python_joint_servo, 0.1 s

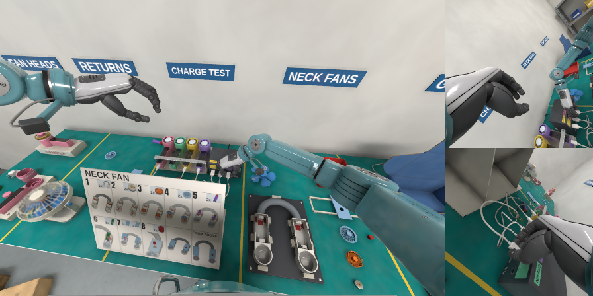R joints 62 20 -73 71 85 -54 -49, 507 -27 54, 5 1 -100, 8 100 1, 12, tips 18 33 124, 21 60 125, 4 59 125. L joints 104 75 -86 121 113 -33 -15, 459 182 402, 28 -41 -86, -50 71 -50, 21, tips 15 -29 124, 21 -65 126, 4 -65 125. Torso joints 351. Base. Head 0 46. Camera 134 0 608, 70 0 -72, 0 -100 0
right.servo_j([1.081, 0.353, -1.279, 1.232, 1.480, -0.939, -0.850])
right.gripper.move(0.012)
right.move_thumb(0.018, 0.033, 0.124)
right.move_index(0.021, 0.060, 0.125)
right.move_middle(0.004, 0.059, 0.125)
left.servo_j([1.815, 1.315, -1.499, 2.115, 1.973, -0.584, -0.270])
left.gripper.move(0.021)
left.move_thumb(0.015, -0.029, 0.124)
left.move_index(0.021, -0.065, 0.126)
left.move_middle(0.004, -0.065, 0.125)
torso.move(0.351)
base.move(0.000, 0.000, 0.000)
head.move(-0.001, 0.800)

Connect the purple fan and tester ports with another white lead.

right.servo_j([1.081, 0.346, -1.279, 1.221, 1.481, -0.940, -0.856])
right.gripper.move(0.000)
right.move_thumb(0.015, 0.042, 0.122)
right.move_index(0.021, 0.055, 0.123)
right.move_middle(0.004, 0.057, 0.125)
left.servo_j([1.814, 1.314, -1.499, 2.112, 1.976, -0.585, -0.272])
head.move(0.000, 0.797)
